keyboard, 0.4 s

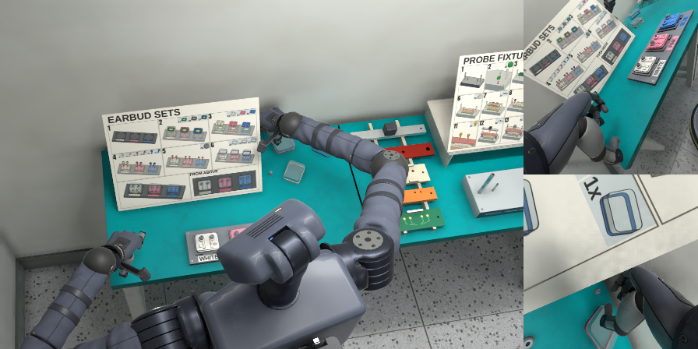R 146 1632 1110, 16 98 13, -65 1 76, 13, tips 18 27 106, 17 67 108, 6 43 74, -10 40 66, -21 40 59. L -218 1581 667, 0 100 0, -33 0 -94, 32, tips 16 -14 108, 16 -79 109, 6 -43 74, -10 -40 66, -21 -39 60. Base. Camera 1659, 6 86 51, 100 -7 0

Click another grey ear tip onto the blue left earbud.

R> a13 f15 s1 index 1 -1 0 L> x1
